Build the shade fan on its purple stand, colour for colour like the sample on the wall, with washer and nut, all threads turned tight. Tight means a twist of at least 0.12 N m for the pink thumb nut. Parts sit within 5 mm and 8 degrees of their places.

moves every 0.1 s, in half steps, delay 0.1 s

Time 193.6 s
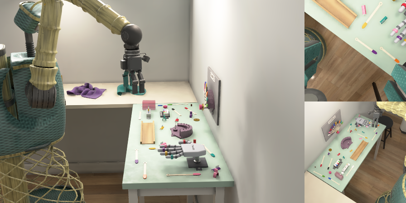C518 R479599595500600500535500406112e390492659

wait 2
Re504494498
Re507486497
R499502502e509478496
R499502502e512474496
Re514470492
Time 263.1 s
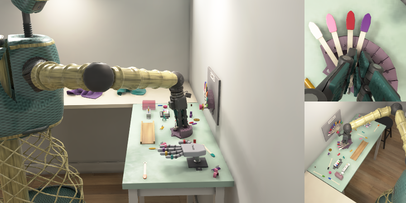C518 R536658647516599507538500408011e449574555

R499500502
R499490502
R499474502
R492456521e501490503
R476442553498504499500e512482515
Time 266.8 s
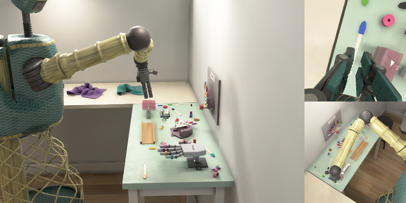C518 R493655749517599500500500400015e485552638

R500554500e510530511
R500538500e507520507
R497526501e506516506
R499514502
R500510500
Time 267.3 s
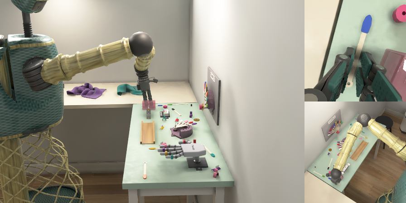C518 R493664749517599500500500400015e487557640

R501508498500502500493
hold
hold
R500506500501500498497
hold
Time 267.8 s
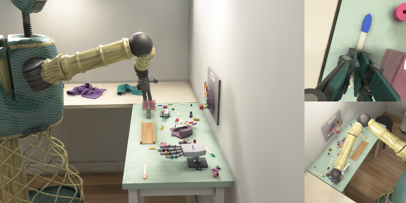C518 R493664749517599500499500400008e487557640

hold
R500506500498500499500
hold
hold
R500488500
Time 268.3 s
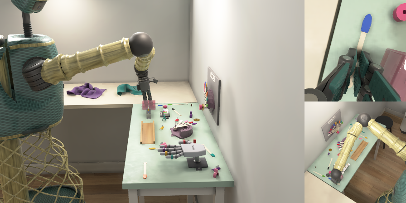C518 R493664749517599500499500400008e487557640

R501466498
R500428486e486466470
R497404467500498500500e479458442
R499418431e474464413
R505448397500498500500e471480385
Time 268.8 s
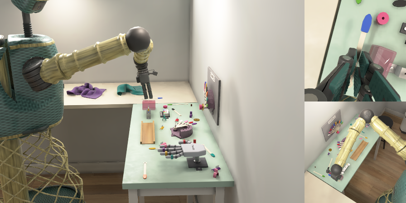C518 R493647741518598500500500400008e482549628

R512478375500496500500e467500368
R518492370499496502500e462512365
R524500371499496502500e457522372
R530500373497496501500e453528372
R539502373498494499500e448532380
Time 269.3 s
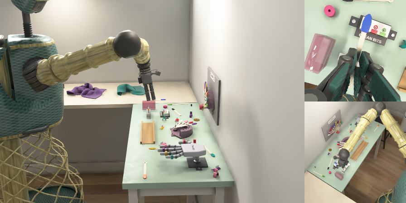C518 R498644708517598501504501400008e472552593

R546502373498494499500e443534387
R552500379497496501500e444538397
R555500381497496501500e443538406
R560500384e447540419
R566500388498496499500e451540432
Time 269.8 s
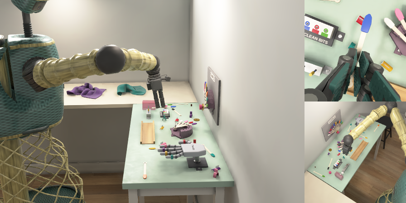C518 R512644675517598502509501400008e456563566

R571500391498496499500e454534441
R573500395498496499500e460530451
R570500403e470528465
R565506415498498499500
R556512433
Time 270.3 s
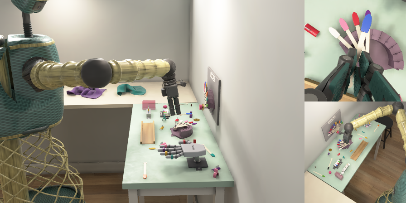C518 R531645648517598503512501401008e447571554

R542518451
R524520473
R511516490
R503508499500500500500
hold
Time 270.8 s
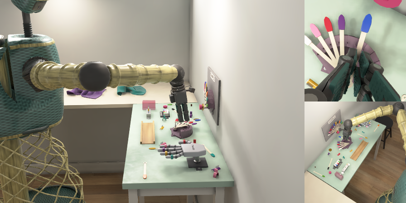C518 R537649640517598503512500401008e446573553

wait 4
R498498503
hold
hold
hold
R498502511
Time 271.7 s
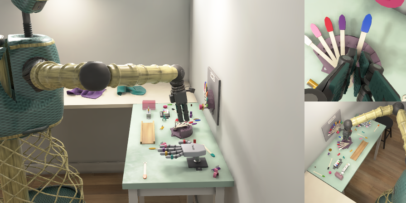C518 R537649641517598503512500401008e446573553

R497504520
R497506520
R497506512
R497504505
R498504503
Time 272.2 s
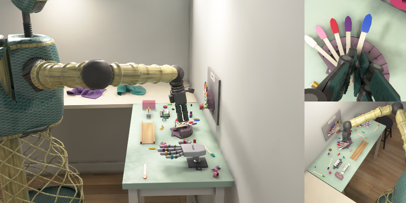C518 R537651644517598502512500401008e448572555

R499504502
R500502500
R498500499
R496500502
R498500503
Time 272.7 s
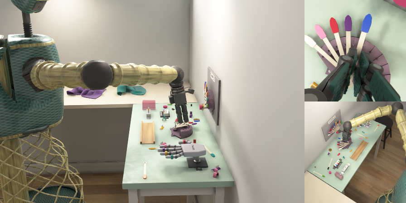C518 R536652644517598503512500401008e448572555

R501500503
R503502502
R503502502
hold
R502500501
hold
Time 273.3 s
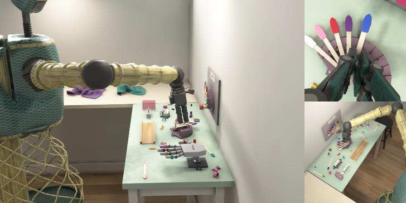C518 R537652644517599502513500401008e448572555

hold
R499498502500500493500
R496498502500500488500
R496500500502500485500
R496504500502500485500
R494504501501500487500
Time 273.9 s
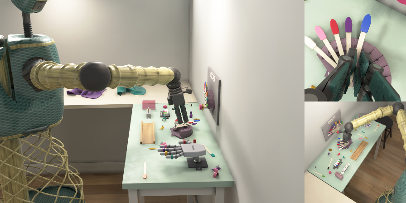C518 R536653644526596503513500401008e445574552

R496500502502500489500
R499500502
R502500501
R502500501499500502500
R498502499499500506500
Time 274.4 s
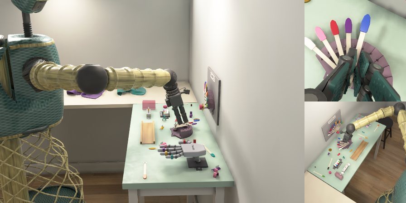C518 R536653644530595504513500401008e444575551

R500502500500500507500
R503504502499500509500
R502514504497500512500
R501524503498500515500e520500517
R502520501498500511500
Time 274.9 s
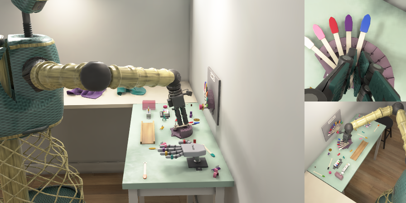C518 R536656644520598503513500401008e448573554

R500510500499500506500
R499502502
hold
hold
hold
R500500500500500500507
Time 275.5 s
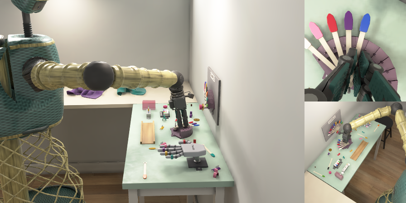C518 R536658644517598502513500401008e449573556

hold
hold
R499500502
R499490502
R499476502
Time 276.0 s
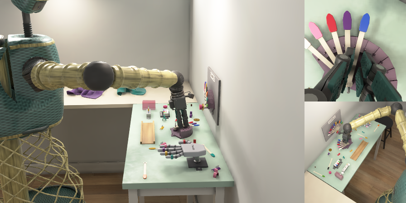C518 R536657644517599502513500401015e449573555

R495458492500488500500
R487446475500464500500
R482454461500442500540
R480478452500426500540
R480496452500418500540e456538461
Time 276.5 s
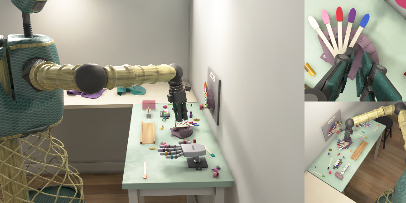C518 R533647637515598509550500413033e440576548

R479500454499414502525e460536466
R478500456499412502500
R480498457500412500500
R481498459500410500500
R482498458500410500500
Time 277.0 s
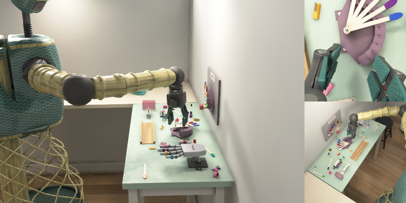C518 R528647625504598517597500477058e431583540

R482500461498410499500
R482500458497408501500
R480500457497406501500
R478498456500404500500
R478498453500402500500
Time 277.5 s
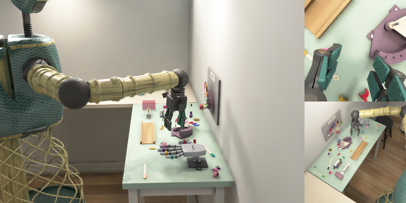C518 R523647613490598514581500559058e428585538

R479498451499404502500
R477502446497404501500
R475504442498404499500
R477512450500422500500
R486522470499454502500
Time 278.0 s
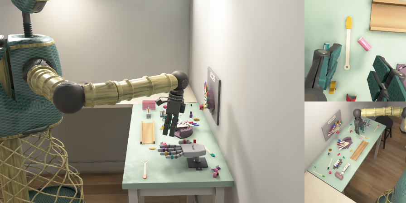C518 R517649598483599502510499600058e423589535

R494524487499478502500
hold
hold
R497496505498500499500
hold
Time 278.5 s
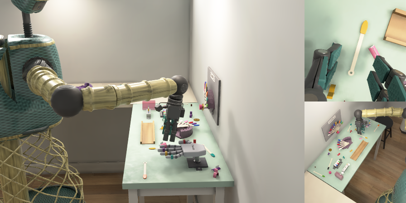C518 R516652596482598500499500600058e423590535

hold
R500496504
hold
R500498504
hold
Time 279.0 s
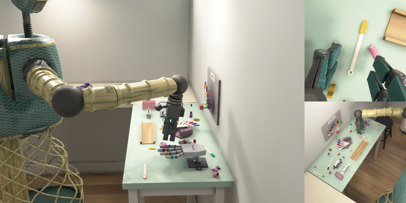C518 R516652596482598500500500600058e423589535

hold
R499500502
hold
R500500500500500500460
R500502500500500500460
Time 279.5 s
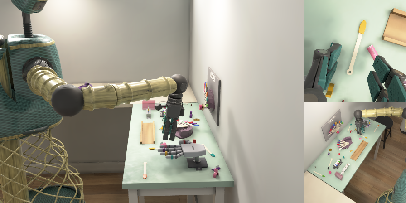C518 R516651597483598500500500600054e423589535

R498506499500500500460
R496516502
R495526504
R498542503
R499552502
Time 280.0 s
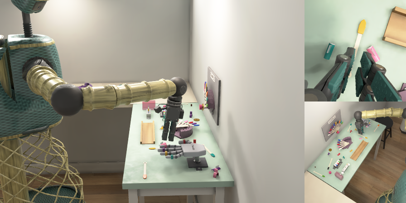C518 R515657598482598500500500600014e423590535

R500544500
R500526500
R497514501
R498508503
hold
